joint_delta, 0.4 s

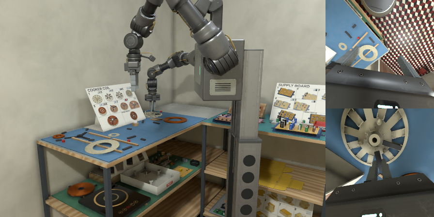R joints 96 76 -124 78 -63 7 -19, 397 -663 902, 0 0 -100, -92 -38 0, 13. L joints 145 6 -139 119 -31 33 -165, 442 115 1169, 0 0 -100, 0 100 0, 110. Torso joints 810. Base. Camera 303 1316 1312, 1 -98 -20, -100 -1 -1

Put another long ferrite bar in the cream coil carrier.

R475490499489525505503495 L500500500499500501500500 B500500500
